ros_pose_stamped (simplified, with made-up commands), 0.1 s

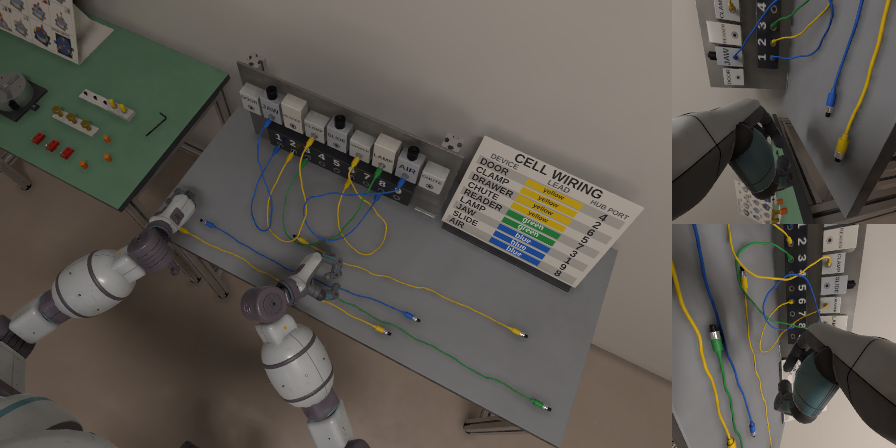R 703 -102 117, 30 -73 -61, 94 34 6, 6, tips 24 39 133, 27 77 136, 9 55 92. L 685 448 96, 25 75 -61, -96 25 -8, 6, tips 25 -39 133, 27 -77 136, 9 -55 93. Base. Camera 365 -266 1279, 37 20 -91, 46 -89 0
right_pose: {position: {x: 0.7029, y: -0.1017, z: 0.1169}, orientation: {x: 0.528, y: 0.727, z: -0.229, w: 0.375}}
right_gripper: {position: 0.0064}
right_thumb: {thumb_x: 0.0239, thumb_y: 0.0393, thumb_z: 0.1335}
right_index: {index_x: 0.0267, index_y: 0.0774, index_z: 0.1358}
right_middle: {middle_x: 0.0089, middle_y: 0.0547, middle_z: 0.0924}
left_pose: {position: {x: 0.6852, y: 0.4481, z: 0.0965}, orientation: {x: -0.562, y: 0.701, z: 0.240, w: 0.368}}
left_gripper: {position: 0.0062}
left_thumb: {thumb_x: 0.0246, thumb_y: -0.0394, thumb_z: 0.1333}
left_index: {index_x: 0.0266, index_y: -0.0773, index_z: 0.1356}
left_middle: {middle_x: 0.0087, middle_y: -0.0546, middle_z: 0.0927}
base: {forward: 0.0000, left: 0.0000, turn_left: 0.000}

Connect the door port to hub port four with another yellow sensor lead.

right_pose: {position: {x: 0.6825, y: -0.1493, z: 0.1000}, orientation: {x: 0.576, y: 0.687, z: -0.256, w: 0.361}}
right_gripper: {position: 0.0061}
right_thumb: {thumb_x: 0.0240, thumb_y: 0.0393, thumb_z: 0.1335}
right_middle: {middle_x: 0.0089, middle_y: 0.0548, middle_z: 0.0917}
left_pose: {position: {x: 0.6749, y: 0.4372, z: 0.0855}, orientation: {x: -0.596, y: 0.672, z: 0.263, w: 0.352}}
left_gripper: {position: 0.0067}
left_thumb: {thumb_x: 0.0246, thumb_y: -0.0390, thumb_z: 0.1333}
left_index: {index_x: 0.0273, index_y: -0.0771, index_z: 0.1355}
left_middle: {middle_x: 0.0088, middle_y: -0.0548, middle_z: 0.0923}
base: {forward: -0.0001, left: 0.0000, turn_left: 0.000}
